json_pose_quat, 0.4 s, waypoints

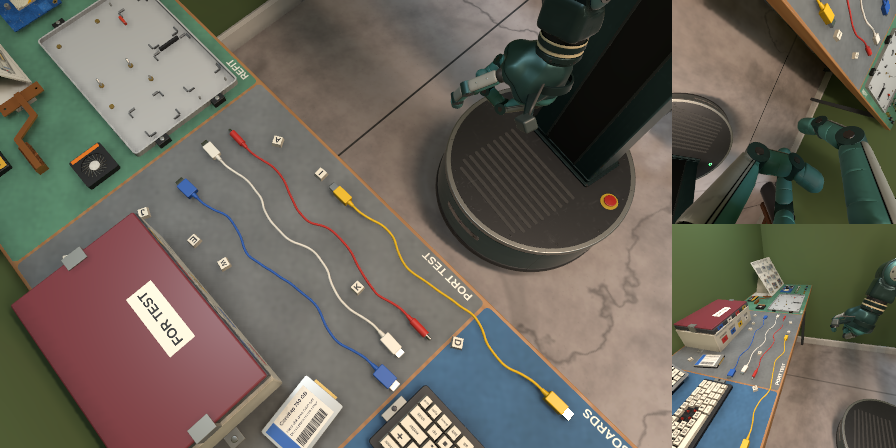R 407 -11 896, 37 -40 -84, 6 -89 45, 40, tips 0 30 106, 24 14 152, -24 14 152. Base. Camera 818 265 1594, -17 -30 -94, -84 55 -3
{"arm": {"position": [0.407, -0.011, 0.896], "rotation": [0.221, 0.956, 0.073, 0.176], "gripper": 0.040, "thumb": [0.000, 0.030, 0.106], "index": [0.024, 0.014, 0.152], "middle": [-0.024, 0.014, 0.152]}, "base": [0.000, 0.000, 0.000]}

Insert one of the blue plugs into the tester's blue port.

{"arm": {"position": [0.411, 0.008, 0.891], "rotation": [0.321, 0.904, 0.248, 0.134], "index": [0.024, 0.014, 0.153], "middle": [-0.024, 0.014, 0.153]}}
